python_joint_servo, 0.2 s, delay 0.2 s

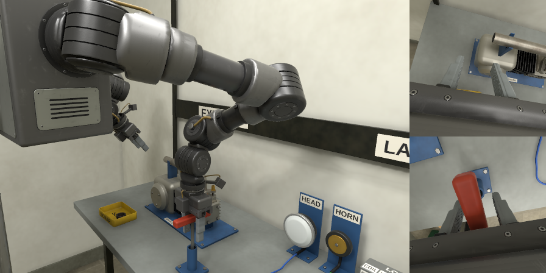R joints 77 26 -124 121 -60 -30 7, 339 -204 121, 0 0 -100, -12 -99 0, 50. L joints 94 26 -128 137 -70 -62 13, 465 217 267, 63 -7 -77, -11 -99 0, 48. Torso joints 926. Camera -176 -733 561, 71 67 -22, 69 -72 1
right.servo_j([1.343, 0.453, -2.172, 2.106, -1.042, -0.525, 0.126])
right.gripper.move(0.050)
left.servo_j([1.635, 0.459, -2.236, 2.383, -1.224, -1.083, 0.233])
left.gripper.move(0.048)
torso.move(0.926)

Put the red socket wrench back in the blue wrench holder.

right.servo_j([1.514, 0.440, -2.157, 2.285, -1.124, -0.441, 0.314])
